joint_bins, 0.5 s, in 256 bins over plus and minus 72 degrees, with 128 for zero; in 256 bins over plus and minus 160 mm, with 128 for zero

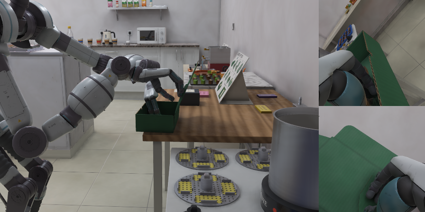R joints 49 15 -24 117 -9 -65 29, 796 -86 205, 57 2 -82, 82 3 57, 16, tips 21 40 153, 30 77 155, 6 77 155. L joints 77 41 -60 102 77 -56 -49, 712 47 73, 29 -5 -96, 2 100 -5, 8, tips 20 -45 152, 29 -70 152, 6 -76 155. Torso joints 428. Base. Camera 798 -1400 492, -5 97 -25, 100 5 -1

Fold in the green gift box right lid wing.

115 131 127 148 123 120 129 36 128 128 128 127 128 128 128 127 128 128 128 128 128 128 128 128 29 128 128 128 128 128 128 128 128 128 128 128 128 128
